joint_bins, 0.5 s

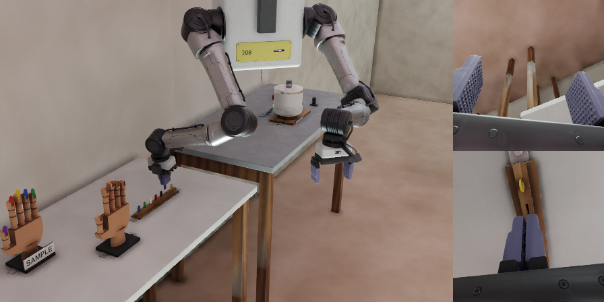R joints 42 -17 131 115 -34 -77 101, 70 -374 857, -15 14 -98, 70 71 0, 1. L joints 48 9 -51 74 41 -101 45, 575 53 1051, 0 0 -100, 0 -100 0, 94. Torso joints 562. Camera 1875 -636 1719, -89 25 -38, 27 96 0

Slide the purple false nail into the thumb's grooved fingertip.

162 143 93 139 74 110 142 0 128 128 128 128 128 128 128 255 128
